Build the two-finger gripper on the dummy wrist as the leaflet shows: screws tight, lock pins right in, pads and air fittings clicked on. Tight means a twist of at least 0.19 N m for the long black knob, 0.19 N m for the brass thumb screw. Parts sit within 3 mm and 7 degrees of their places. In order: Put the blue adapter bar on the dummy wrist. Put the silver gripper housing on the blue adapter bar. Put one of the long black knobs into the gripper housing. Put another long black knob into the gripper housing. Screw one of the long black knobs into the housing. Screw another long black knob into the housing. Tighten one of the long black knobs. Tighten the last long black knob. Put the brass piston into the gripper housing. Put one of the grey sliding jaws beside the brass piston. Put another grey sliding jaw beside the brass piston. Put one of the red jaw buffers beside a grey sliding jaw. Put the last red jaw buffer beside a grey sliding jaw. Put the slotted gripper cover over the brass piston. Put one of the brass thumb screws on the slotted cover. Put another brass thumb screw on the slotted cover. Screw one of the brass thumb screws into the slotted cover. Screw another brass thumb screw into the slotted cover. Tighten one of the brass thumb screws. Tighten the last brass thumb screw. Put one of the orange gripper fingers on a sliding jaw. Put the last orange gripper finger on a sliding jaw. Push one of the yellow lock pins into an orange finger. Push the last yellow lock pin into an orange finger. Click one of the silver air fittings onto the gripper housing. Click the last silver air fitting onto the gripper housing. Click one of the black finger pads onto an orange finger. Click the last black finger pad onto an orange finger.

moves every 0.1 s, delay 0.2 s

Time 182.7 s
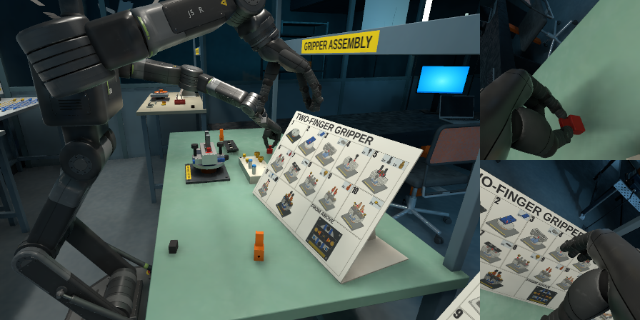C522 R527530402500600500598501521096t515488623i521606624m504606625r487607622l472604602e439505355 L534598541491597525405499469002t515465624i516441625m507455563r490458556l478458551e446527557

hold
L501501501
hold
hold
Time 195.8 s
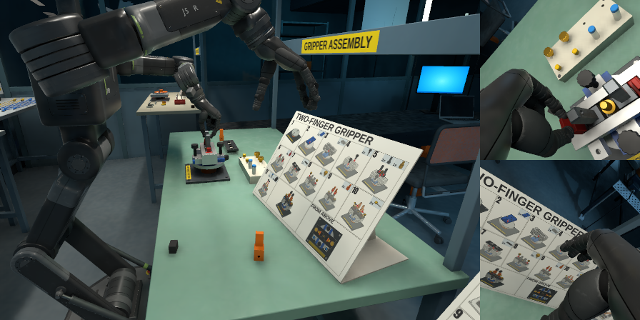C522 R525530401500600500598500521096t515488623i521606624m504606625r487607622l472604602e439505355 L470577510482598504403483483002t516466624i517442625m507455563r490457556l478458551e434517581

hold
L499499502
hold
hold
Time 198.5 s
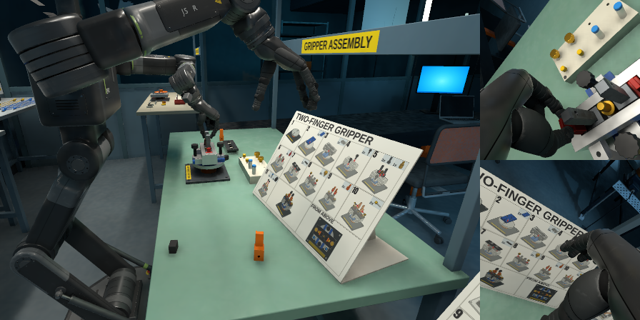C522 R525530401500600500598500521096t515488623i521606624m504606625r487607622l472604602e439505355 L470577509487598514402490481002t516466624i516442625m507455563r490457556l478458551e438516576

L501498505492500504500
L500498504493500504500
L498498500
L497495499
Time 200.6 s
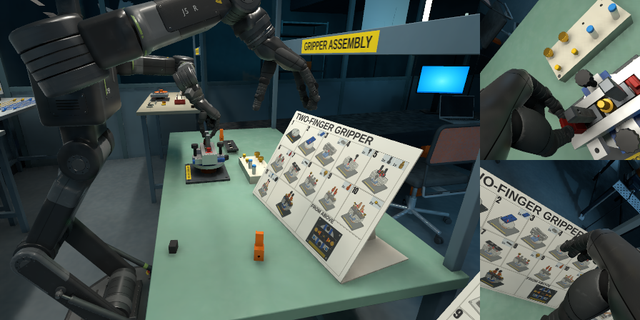C522 R525530401500600500598500521096t515488623i521606624m504606625r487607622l472604602e439505355 L469577510482598506403483484002t516465624i516441625m507455563r490457556l478458551e435517580

L498502498508500496500t500490497
L497502497507500496500
hold
hold
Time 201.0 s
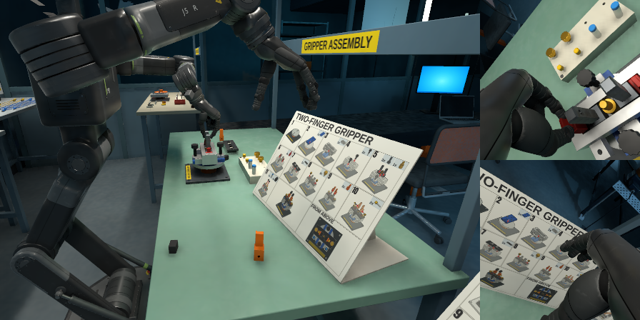C522 R525530401500600500598500521096t515488623i521606624m504606625r487607622l472604602e439505355 L470577510485598513402488483002t516465624i516441625m507455563r490457556l478458551e437517577

hold
L500499503496500502500e496497507
L501497504492500504500
L500497503492500504500
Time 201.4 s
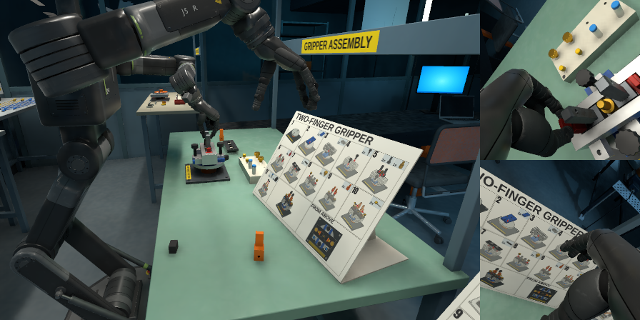C522 R525530401500600500598500521096t515488623i521606624m504606625r487607622l472604602e439505355 L470577510486598514402489482002t515465624i516441625m507455563r490457556l478458551e437517577

L497497500
L496495499
L498493499
L499494500
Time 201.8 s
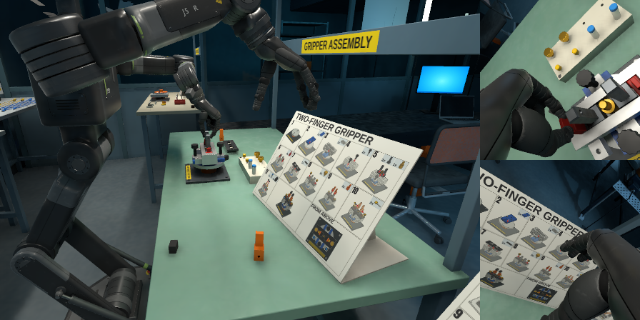C522 R525530401500600500598500521096t515488623i521606624m504606625r487607622l472604602e439505355 L469577510482598506403483484002t515465624i516441625m507455563r490457556l478458551e435516580

L499497501
hold
hold
hold
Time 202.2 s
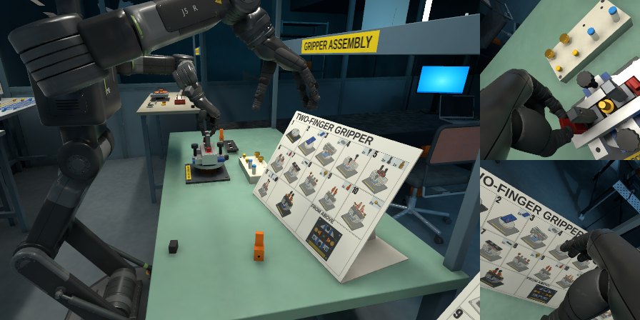C522 R525530401500600500598500521096t515488623i521606624m504606625r487607622l472604602e439505355 L469575510482598506403483484002t515465624i516441625m507455563r490457556l478458551e435516580

L498500498504499496500
L497500496507498492500
L496500494509497489500
L496501495509497490500
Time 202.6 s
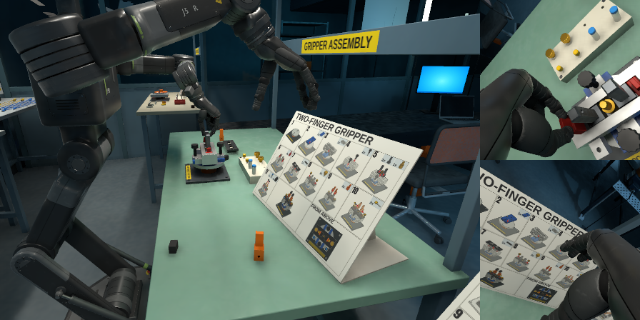C522 R525530401500600500598500521096t515488623i521606624m504606625r487607622l472604602e439505355 L469575510483598507403485483002t515465624i516441625m507455563r490457556l478458551e435516579

L497502497506498493500
L498502498
hold
L499500500
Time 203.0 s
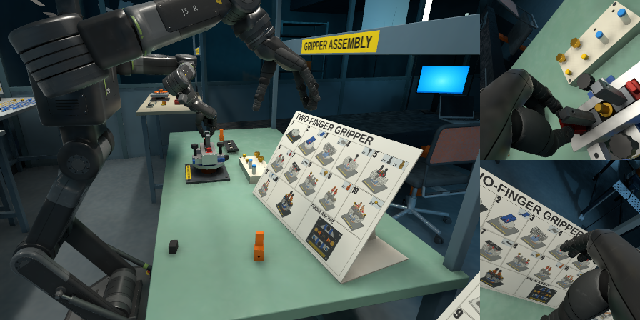C522 R525530401500600500598500521096t515488623i521606624m504606625r487607622l472604602e439505355 L469576508496598518402500479002t515465624i516441625m507455563r490457556l478458551e440516572

L499500499
hold
L499499499
hold
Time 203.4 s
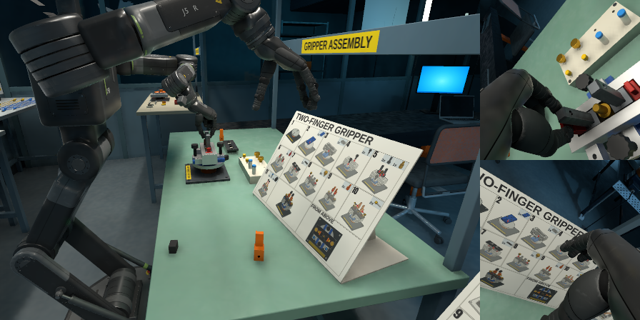C522 R525530401500600500598500521096t515488623i521606624m504606625r487607622l472604602e439505355 L469576507496598518402500479002t515465624i516441625m507455563r490457556l478458551e440516571

hold
hold
L498498503498500500500
L498498505496500500500
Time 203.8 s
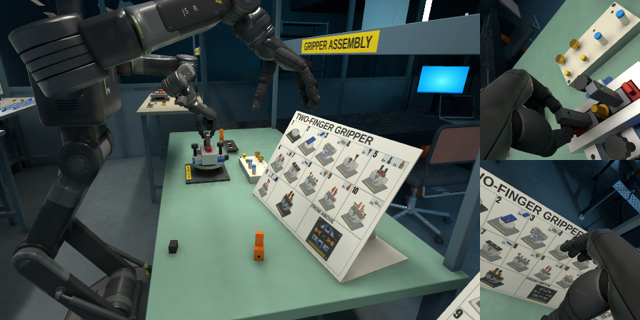C522 R525530401500600500598500521096t515488623i521606624m504606625r487607622l472604602e439505355 L469577507496598518402500479002t515465624i516441625m507455563r490457556l478458551e441516571

L500497506494500503500
L502497506494501507500
L503496507494501510500
L502497506494501510500e493495511
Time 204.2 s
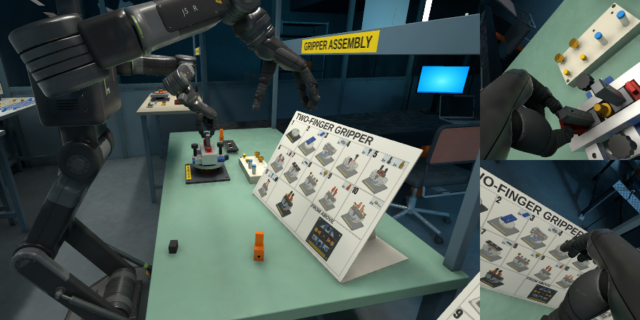C522 R525530401500600500598500521096t515488623i521606624m504606625r487607622l472604602e439505355 L469576508493599513402496479002t515465624i516441625m507455563r490457556l478458551e439517574

L501497505496500507500
L500498502t502490497
hold
hold
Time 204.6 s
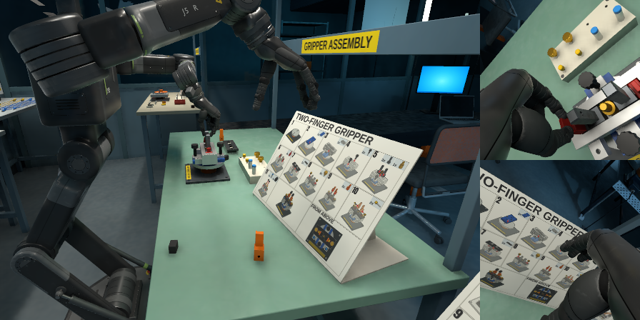C522 R525530401500600500598500521096t515488623i521606624m504606625r487607622l472604602e439505355 L470575510482598507403484480002t515465624i516441625m507455563r490457556l478458551e436515579

hold
L498500499506501498500
L497500497512501496500
L497500495516501495500
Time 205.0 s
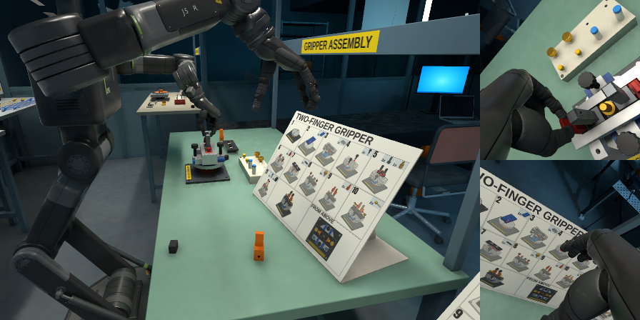C522 R525530401500600500598500521096t515488623i521606624m504606625r487607622l472604602e439505355 L470575510482598507403484480002t516465624i516441625m507455563r490457556l478458551e436515579

L498500495516501495500
L498500495516501496500e516488469
L497500496516501495500e516481464
Re500501500 L496500497513501494500e512484468
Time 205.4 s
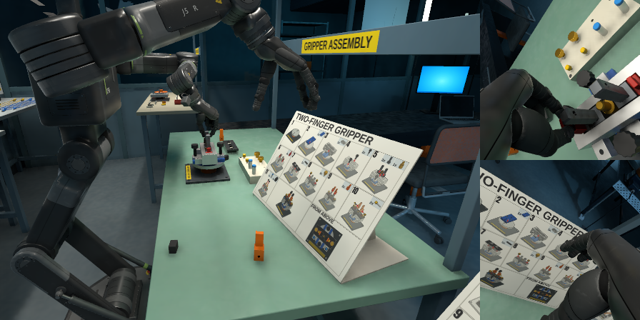C522 R525530401500600500598500521096t515488623i521606624m504606625r487607622l472604602e439505355 L469576508489595530402495480002t516465624i516441625m507455563r490457556l478458551e443513566

L495501497511501493500e509493473
L495499497509501493500e508490473
L495503497509500494500e508490472
L497501498506500496500e505492480
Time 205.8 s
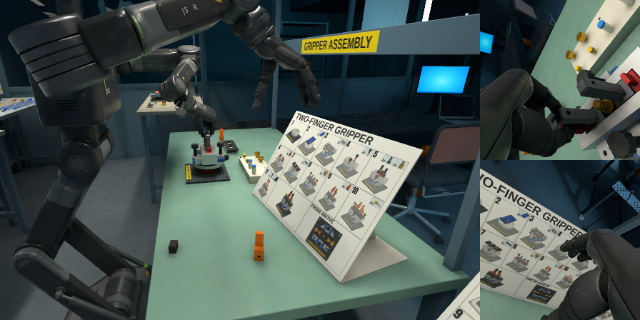C522 R525529401500600500598500521096t515488623i521606624m504606625r487607622l472604602e439505355 L468576507497589545402506481002t516465624i516441625m507455563r490457556l478458551e447507555

L499500499
L499503500
L498501500
L498499499
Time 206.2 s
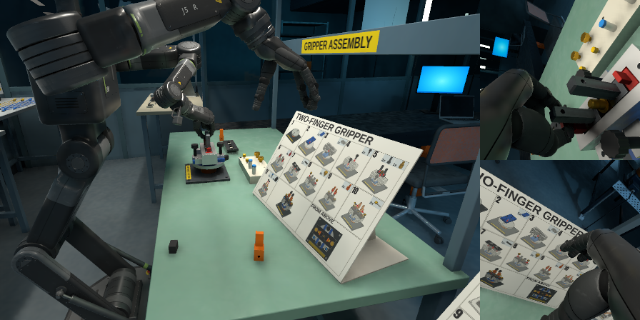C522 R525530401500600500598500521096t515488623i521606624m504606625r487607622l472604602e438504355 L468577506500587550402511481002t516465624i516441625m507455563r490457556l478458551e449505550

L498499499
L499499498
hold
L498499499
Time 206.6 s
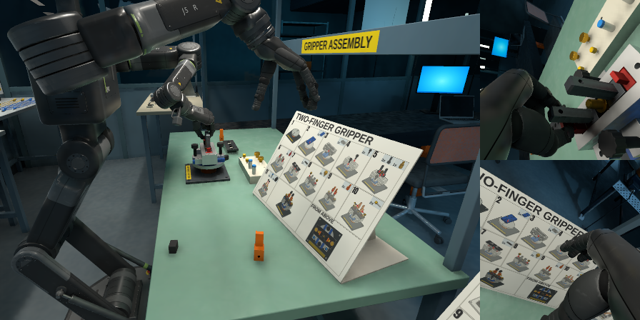C522 R525530401500600500598500521096t515488623i521606624m504606625r487607622l472604602e438504355 L468577506500587550402510481002t516465624i516441625m507455563r490457556l478458551e449506550

hold
L498499500499500500500
L499500501498500500500
L499501502496500501500
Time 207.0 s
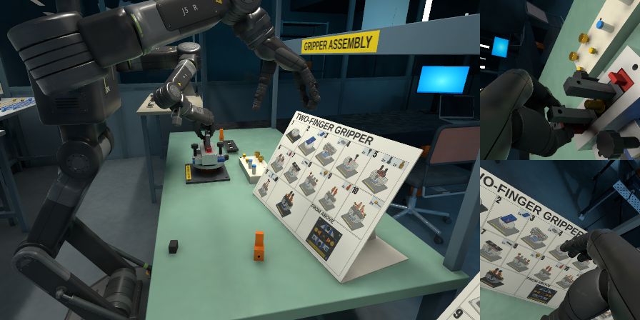C522 R525530401500600500598500521096t515488623i521606624m504606625r487607622l472604602e438504355 L468577505500587550402510481002t516465624i516441625m507455563r490457556l478458551e449506549

L499501503495500502500
L499500503496500502500
hold
hold
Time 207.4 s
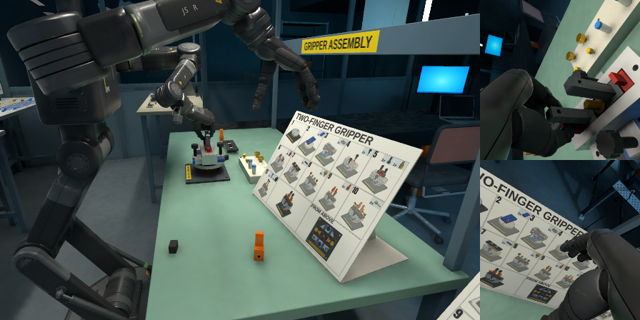C522 R525530401500600500598500521096t515488623i521606624m504606625r487607622l472604602e438504355 L468578506498589545402508481002t516465624i516441625m507455563r490457556l478458551e448506552

hold
L500501503498499502500t500490497
L500503505495499504500
L500504506493499504500
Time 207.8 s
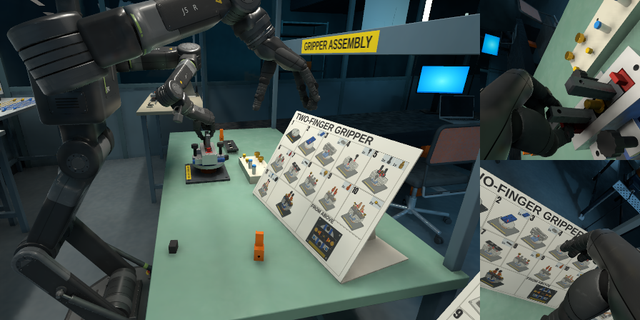C522 R525530401500600500598500521096t515488623i521606624m504606625r487607622l472604602e438504355 L468578506498590545402507481002t516465624i516441625m507455563r490457556l478458551e448506553

L500504505492500504500
L501505504494500503500
L500505503496500502500
L500505501498500501500
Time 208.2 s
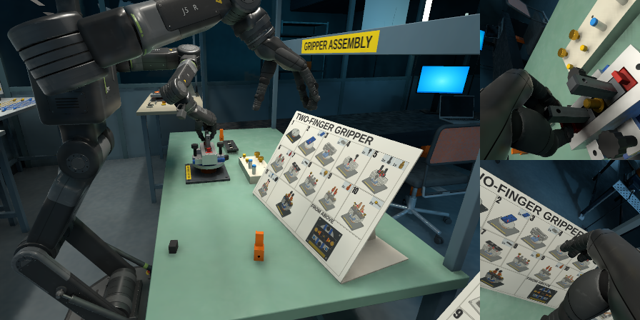C522 R525530401500600500598500521096t515488623i521606624m504606625r487607622l472604602e438504355 L469580507492593536402500479002t515465624i516441625m507455563r490457556l478458551e446507559

L499505501
L499504501
hold
hold
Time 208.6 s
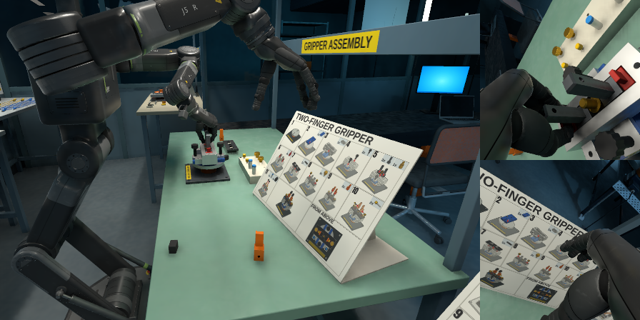C522 R525530401500600500598500521096t515488623i521606624m504606625r487607622l472604602e438504355 L469582508491594534402498479002t516465624i516441625m507455562r490457556l478458551e446509561

L499500501t501492498i501507498
L499500501499501500500t500497499i500502499
Lt500501500i500499500
Lt500501500i500499500
Lt500502500i500498500
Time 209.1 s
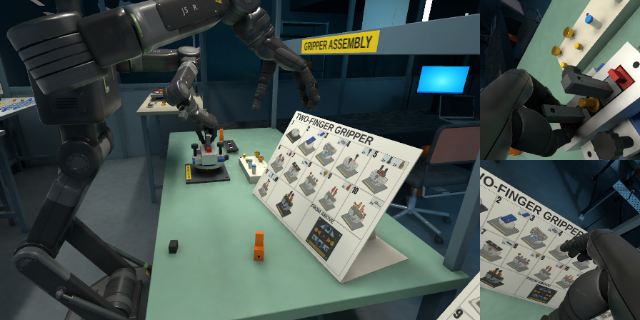C522 R525530401500600500598500521096t515488623i521606624m504606625r487607622l472604602e438504355 L469582508491594533402498480003t515466624i516441625m507455562r490457556l478458551e445509561

L499499500t500502500i500498500
L499493500t500506500i499494500m500500502r500501501l500501501
L499487500t500505500i499494500m500500503r500500503l500500503
L499487501i499496500m500501508r500501504l500501504
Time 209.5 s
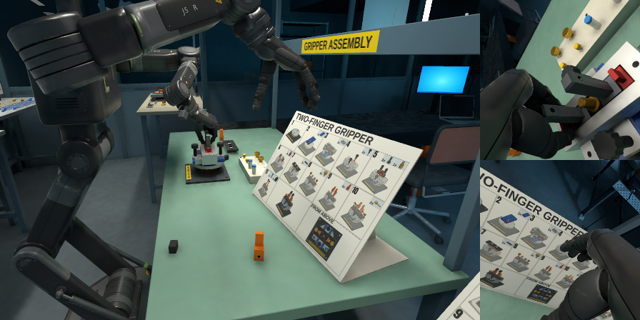C522 R525530401500600500598500521096t515488623i521606624m504606625r487607622l472604602e438504355 L469582507491594533402497480007t515469624i516438625m507455563r490457556l478458551e445509562

Lm500501505r500503505l501503504
Lm500501506r500502506l501502505
Lm499500505
Lm500501503r500499503
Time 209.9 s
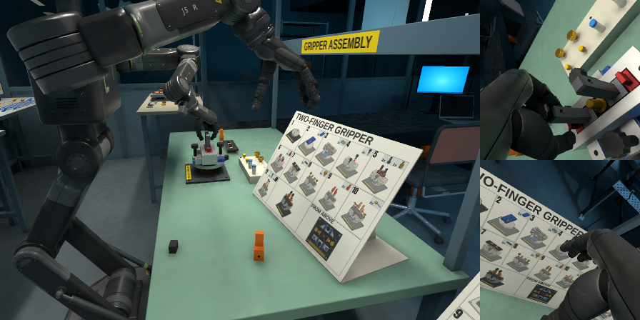C522 R525530401500600500598500521096t515488623i521606624m504606625r487607622l472604602e438504355 L469579507491594533402497480013t515473624i515433625m507456570r490460562l478461556e445508562

Lt500501500i500498501m500501502
Lt500509501i500488502m499501511r500500501
Lt500523502i504475502m498486535
Lt500531500i507468499m497458548l500500501
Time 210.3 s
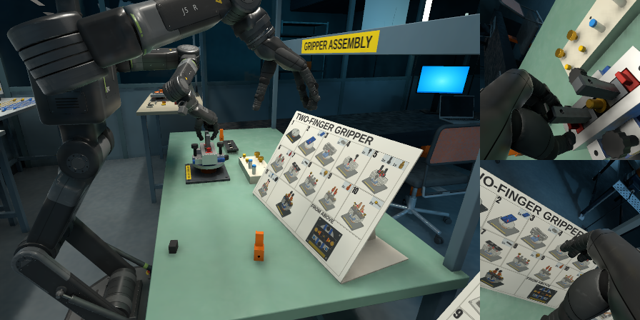C522 R525530401500600500598500521096t515488623i521606624m504606625r487607622l472604602e438504355 L469579507491594533402497480014t515474624i515432626m507458573r490459565l478461559e445508562

Lt500530497i504476497m499445539
Li505485497m502455517r500500501
Lm502475502
Lm502487499
